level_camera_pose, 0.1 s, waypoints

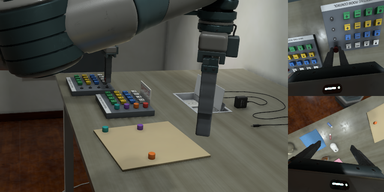R 133 251 672, 0 100 0, 21 0 98, 128. L -148 468 1677, 0 100 0, -30 0 95, 20. Base. Camera 534, 2 31 95, 100 -5 0
R533563418500600500521500598128 L463617669500600500470500595020 B500500500

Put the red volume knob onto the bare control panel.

R533563418500600501521499598128 L463620670500600500469500595000 B499500500
